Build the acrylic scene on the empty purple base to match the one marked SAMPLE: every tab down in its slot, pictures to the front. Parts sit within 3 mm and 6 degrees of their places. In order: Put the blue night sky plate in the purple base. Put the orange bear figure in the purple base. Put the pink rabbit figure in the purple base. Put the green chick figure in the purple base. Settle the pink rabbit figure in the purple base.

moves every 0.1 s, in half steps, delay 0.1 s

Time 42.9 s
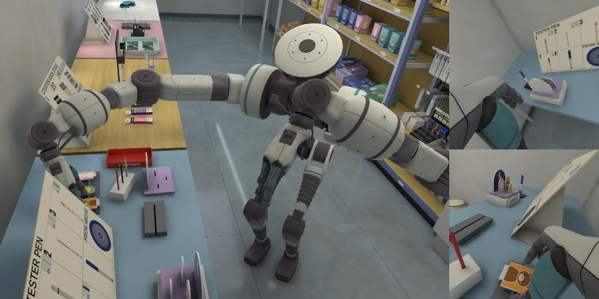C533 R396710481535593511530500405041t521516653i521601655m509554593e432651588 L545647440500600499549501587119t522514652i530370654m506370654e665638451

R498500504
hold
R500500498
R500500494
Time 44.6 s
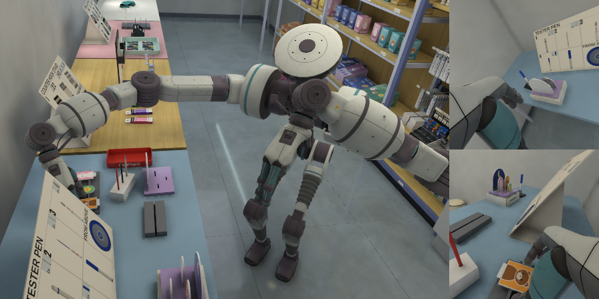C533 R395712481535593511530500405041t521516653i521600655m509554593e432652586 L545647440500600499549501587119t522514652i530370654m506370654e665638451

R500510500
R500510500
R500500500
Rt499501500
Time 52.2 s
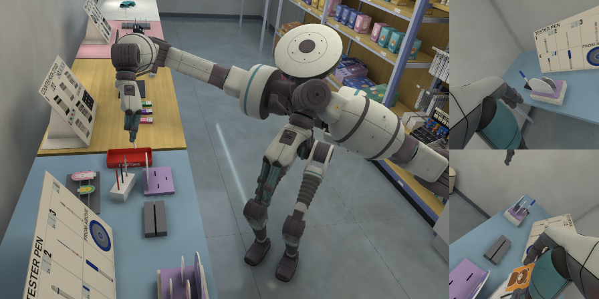C533 R436658515488599497526500404031t522524653i521595654m509556579e434635649 L545647440500600499549501587119t522514652i530370654m506370654e665638451

R561562559497500510500
R551576551499500510500
R536588540499500510500
R522592531497500512500
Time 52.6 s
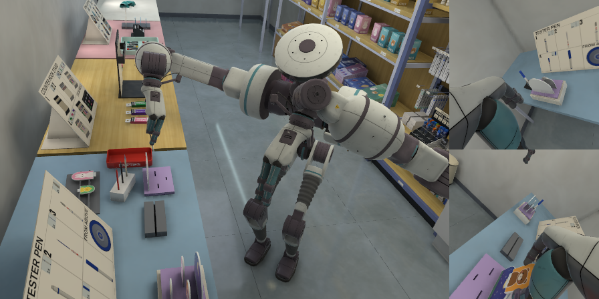C533 R450671527479598494525500403031t522524653i521595654m509556579e437647663 L545647440500600499549501587119t522514652i530370654m506370654e665638451

R509588520497500510500
R501578512498500508500
R494562504
R492548500500500504500
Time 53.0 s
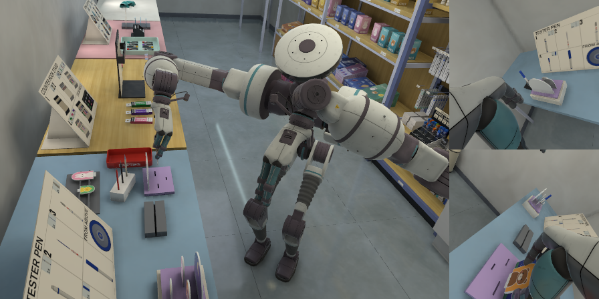C533 R452687532472596492525500403031t522524653i521595654m509556579e439657670 L545647440500600499549501587119t522514652i530370654m506370654e665638451

R492532498
R496518500
R498506500498500500500
R500502500
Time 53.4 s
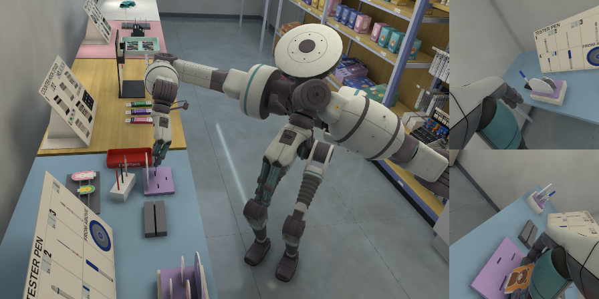C533 R450696532470595493525500403031t522524653i521595654m509556579e440659671 L545647440500600499549501587119t522514652i530370654m506370654e665638451

hold
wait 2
R500502500
R498506500
R498508500498500500500
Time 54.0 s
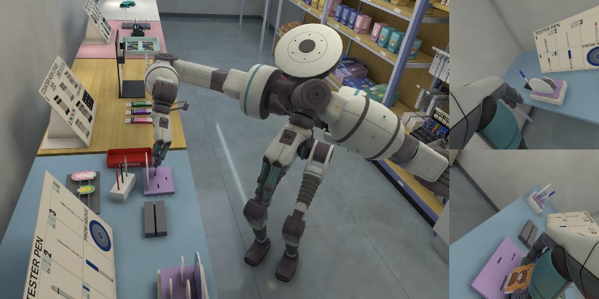C533 R450697532470595492525500403031t522524653i521595654m509556579e440659672 L545647440500600499549501587119t522514652i530370654m506370654e665638451

R498510500
R498510500
R498510500498502500500
R498510500
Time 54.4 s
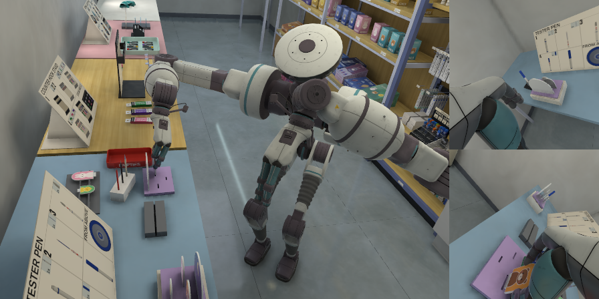C533 R450699532470595491525499403031t522524653i521595654m509556579e440660672 L545647440500600499549501587119t522514652i530370654m506370654e665638451

R500510500
R500510500
R500508500
R500506500
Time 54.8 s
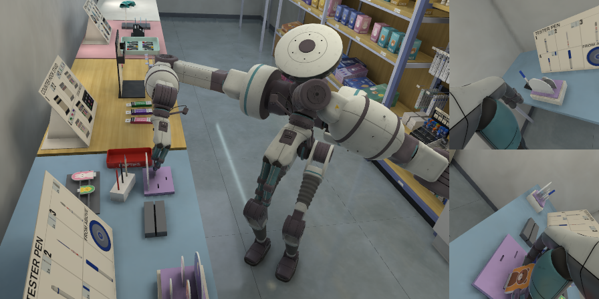C533 R450701532470595491524498403031t522524653i521595654m509556579e441661673 L545647440500600499549501587119t522514652i530370654m506370654e665638451

R500500500
hold
hold
hold
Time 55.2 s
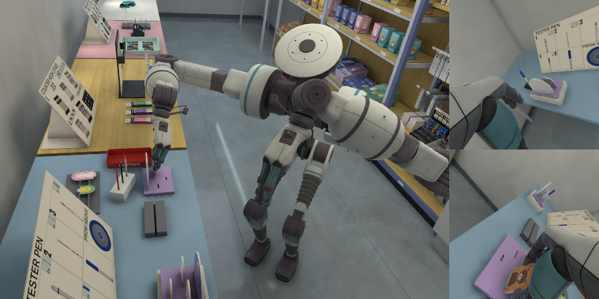C533 R450701532470595491524498403031t522524653i521595654m509556579e441661673 L545647440500600499549501587119t522514652i530370654m506370654e665638451

hold
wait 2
R500498500
R500496500
R502498502498498502500
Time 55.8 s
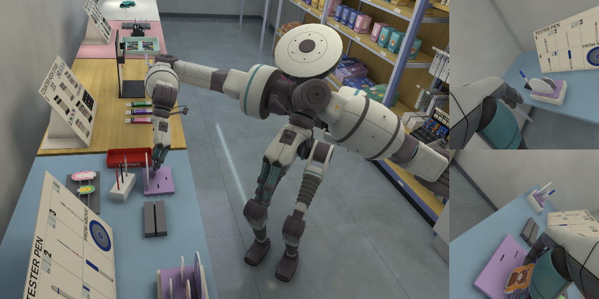C533 R450701532470595491524498403031t522524653i521595654m509556579e441661673 L545647440500600499549501587119t522514652i530370654m506370654e665638451

Rt500515497i502484498
R502504502
R500506500
R500508500
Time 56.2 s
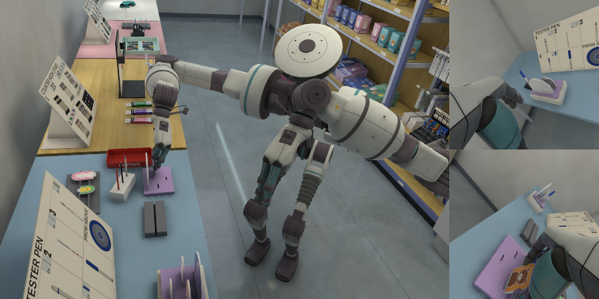C533 R450701532469594490525497403031t522524653i521595655m509556579e441662674 L545647440500600499549501587119t522514652i530370654m506370654e665638451

R500510500
R500510500
R500510500
R500508500
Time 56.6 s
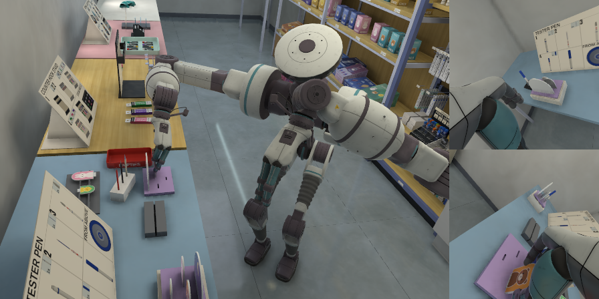C533 R450703532469594490525497403031t521524653i521595655m509556579e441662674 L545647440500600499549501587119t522514652i530370654m506370654e665638451

R500508500
R500500500
hold
hold
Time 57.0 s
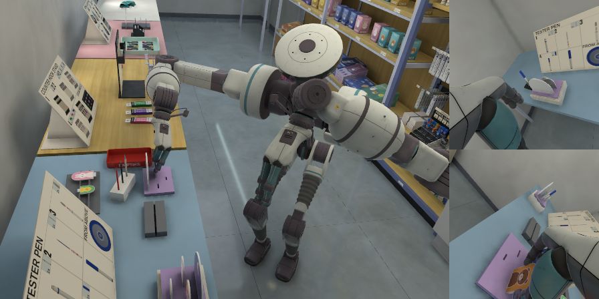C533 R450703532469594490525497403031t521524653i521595655m509556579e441662674 L545647440500600499549501587119t522514652i530370654m506370654e665638451

hold
hold
hold
Rt501508499i501491499
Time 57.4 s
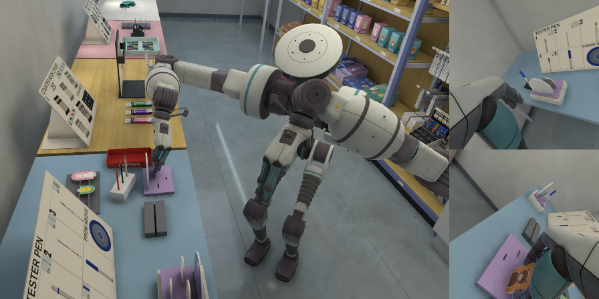C533 R450703532469594490525497403031t521524653i521595655m509556579e441662674 L545647440500600499549501587119t522514652i530370654m506370654e665638451

Rt500501500i500499500
Rt500499500i500501500
hold
Rt500499500i500501500
hold
Rt500496500i500504500
Rt500492500i500506500m500499506
Ri500504500m500498509
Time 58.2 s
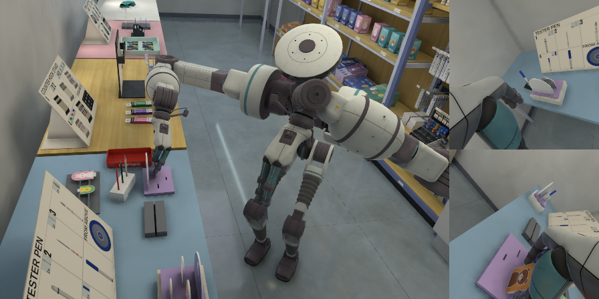C533 R450703532469594490525497403038t521520653i521599655m509556579e441662674 L545647440500600499549501587119t522514652i530370654m506370654e665638451

Rt501496500i500501500m500498509
Ri500499500m500500508
Rm499500507
hold
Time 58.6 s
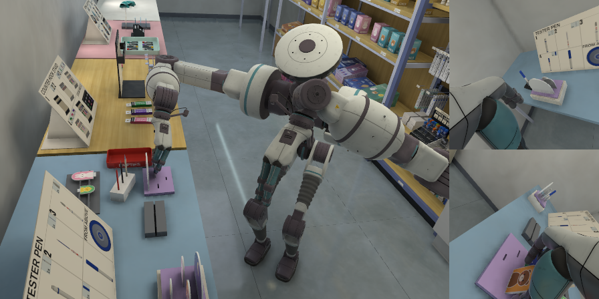C533 R450703532469594490525497403043t521514653i521602655m509554591e441662674 L545647440500600499549501587119t522514652i530370654m506370654e665638451

Rm500500502
R500496500
R504488500m500501501
R508472502
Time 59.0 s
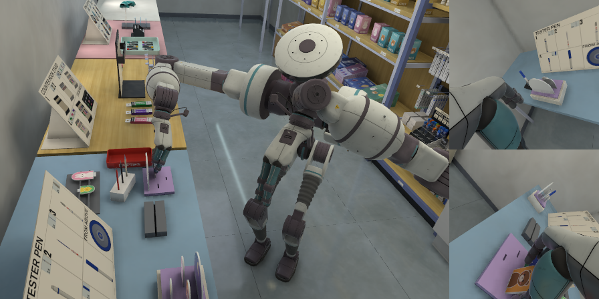C533 R450703532469594489525497403043t522514653i521601655m509554593e441662674 L545647440500600499549501587119t522514652i530370654m506370654e665638451

R514450505500500498500
R514430505500500496500m500500499
R504416502502500492500
R486416499505498488500
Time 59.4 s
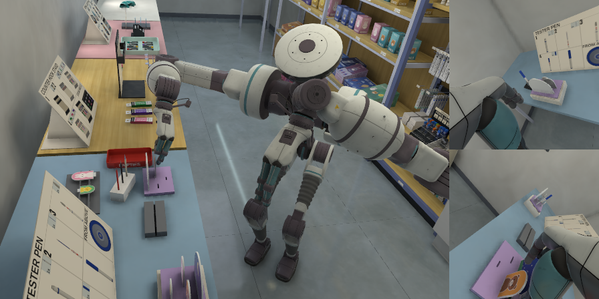C533 R453691533470595489525497403043t522514653i521601655m508555593e441661673 L545647440500600499549501587119t522514652i530370654m506370654e665638451

R464422494507498484500
R441436489507500480500
R425450486507500480500
R415466484507498482500
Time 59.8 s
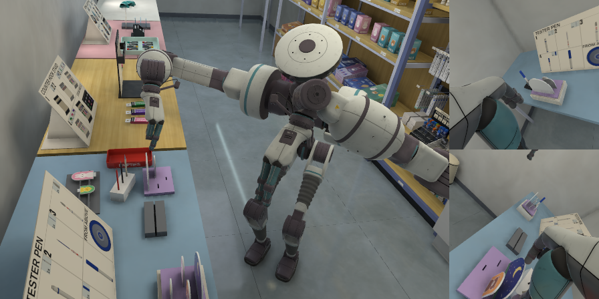C533 R444676532483598493525498403043t522514653i521601655m508555593e439654669 L545647440500600499549501587119t522514652i530370654m506370654e665638451

R409478483505498482500
R407490481505500482500
R407500481507500482500
R407510481507500482500e485472451
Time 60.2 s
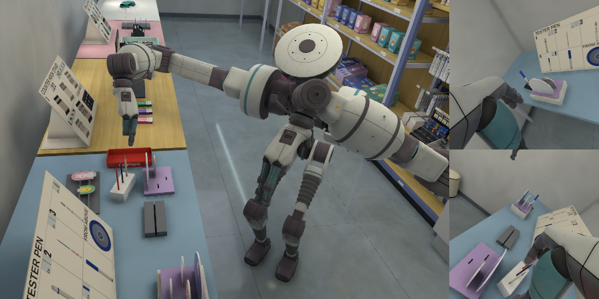C533 R426672528497600497526498404043t522514653i521601655m508555593e437647662 L545647440500600499549501587119t522514652i530370654m506370654e665638451

R407518481505500484500e488476453
R411528483505500484500e487476447
R413532483507500484500
R417540482507500482500
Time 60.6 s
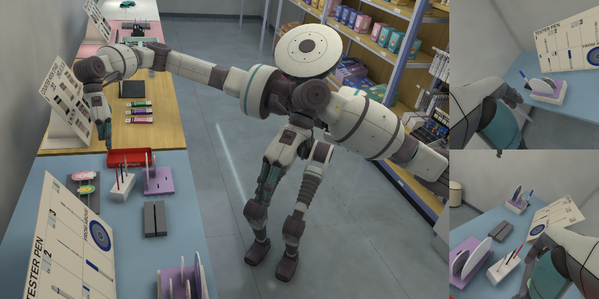C533 R407676525511599501527498404043t522514653i521601655m508555593e434641652 L545647440500600499549501587119t522514652i530370654m506370654e665638451

R421550484505498482500
R427558486505498484500
R435566487507500484500
R447568489507500484500
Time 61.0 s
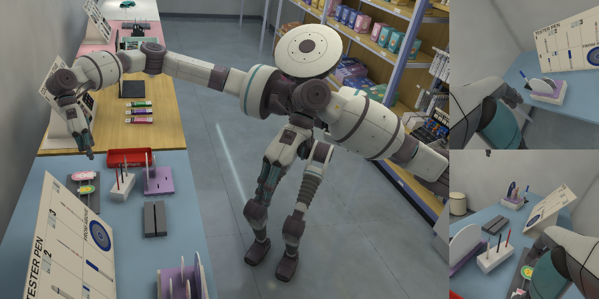C533 R392687522525597506528499404043t522514653i521601655m508555593e431638636 L545647440500600499549501587119t522514652i530370654m506370654e665638451

R459570490505500486500
R472562493503500490500
R484554497504500494500
R492540498502500496500
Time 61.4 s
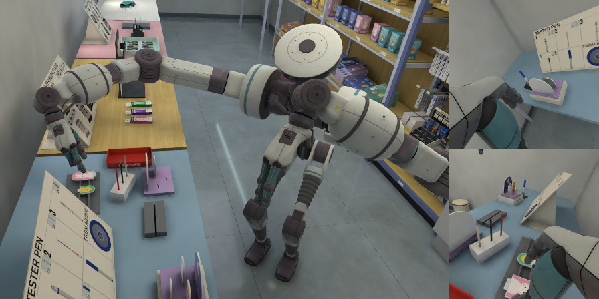C533 R384700520535593509528499404043t522514653i521601655m508555593e429641622 L545647440500600499549501587119t522514652i530370654m506370654e665638451

R498524498
R500512500
hold
hold
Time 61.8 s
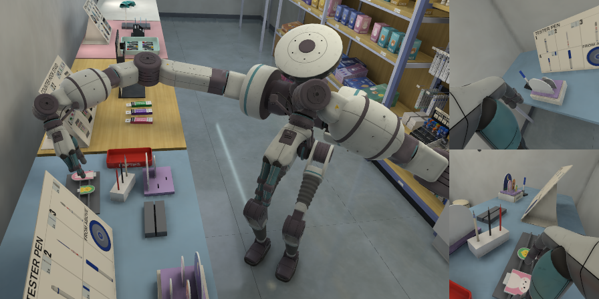C533 R384705520536593510528499404043t522514653i521601655m508555593e429644619 L545647440500600499549501587119t522514652i530370654m506370654e665638451

hold
R498500500t500504500i500497500
R496502498500500502500t500507500i500493500
R496502498t500510500i501491500
R494504498498500504500t500511500i501490500
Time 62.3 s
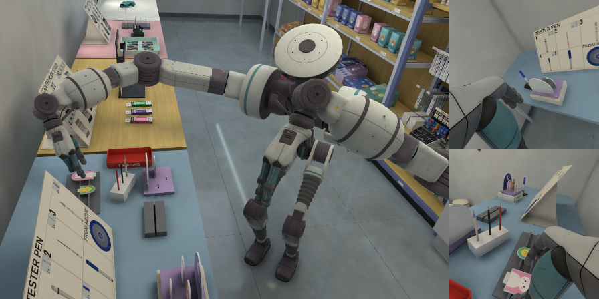C533 R383705520536593510528499404039t522518653i521598655m508555593e429644619 L545647440500600499549501587119t522514652i530370654m506370654e665638451

R492504498498500506500t500510500i501494500
R490504497498500506500t500502500i501495500
R492502496498500506500t500502500i500495500
R492504496498500506500i500497500
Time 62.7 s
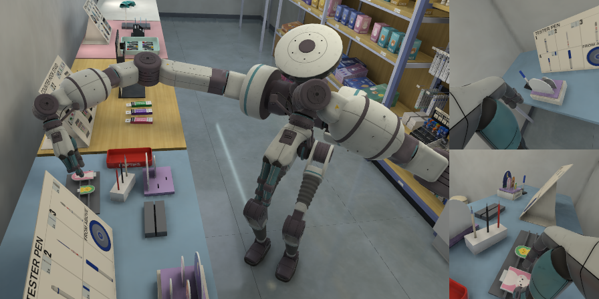C533 R381706520532594509528499404023t522529653i523589655m508554593e429644619 L545647440500600499549501587119t522514652i530370654m506370654e665638451

R490504499498500506500t501514497i502487497m500500498
R490504499498500506500t500501500i500499500m500500501
R492504496498500506500t500504499i500495499m500499500
R492504496498500506500t499495501i499505501m500500501
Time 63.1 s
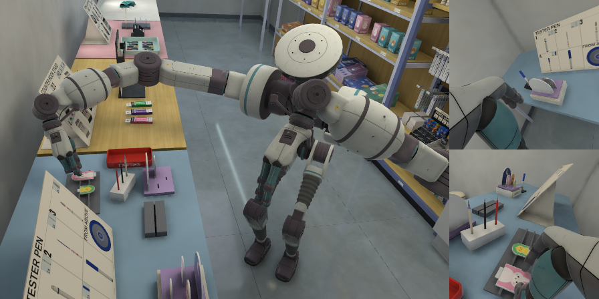C533 R379707519528596508528499404011t522536652i524580653m508554592e429644619 L545647440500600499549501587119t522514652i530370654m506370654e665638451

R492504496498500506500
R492504498498500504500
R492504498498500504500
R490504499498500506500
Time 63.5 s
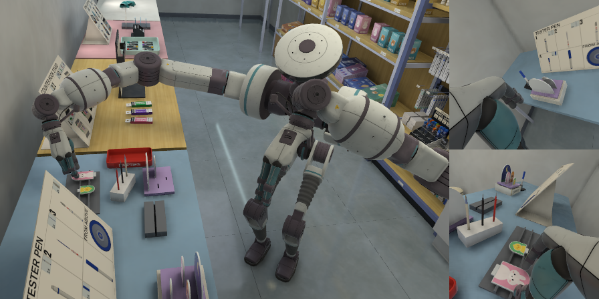C533 R377708518525597507528499404018t521531653i523584654m508554593e429644619 L545647440500600499549501587119t522514652i530370654m506370654e665638451

R490502497498500506500
R492502496498500506500
R492504496498500506500
R492504498498500506500
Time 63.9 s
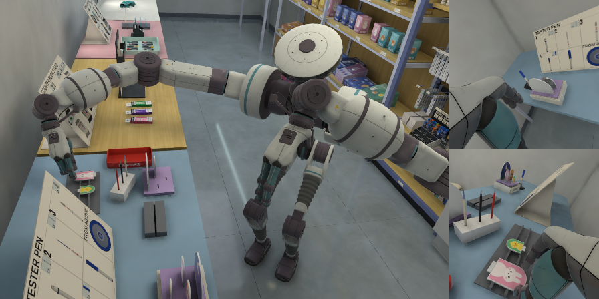C533 R375709518521598506528499404018t521531653i523585654m508554593e429644618 L545647440500600499549501587119t522514652i530370654m506370654e665638451

R492504498498500506500
R490504497498500506500
R492504496498500506500
R492504496498500504500
